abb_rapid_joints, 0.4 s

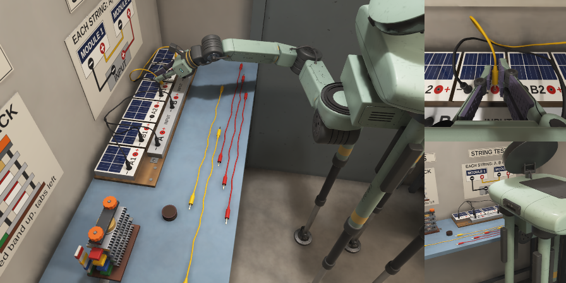R joints 87 86 -77 109 -115 54 30, 818 -274 80, 82 -5 -57, -6 -100 0, 11. Torso joints 574. Camera 499 699 806, 8 -67 -74, -99 -12 -1
MoveAbsJ [87.0,85.9,-76.8,108.8,-114.5,54.1,30.0], vmax, fine, tool0;
g_MoveTo 11.4;
Set_torso [574.0];

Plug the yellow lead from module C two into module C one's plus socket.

MoveAbsJ [86.5,87.5,-76.6,107.9,-111.4,56.4,28.9], vmax, fine, tool0;
g_MoveTo 8.2;
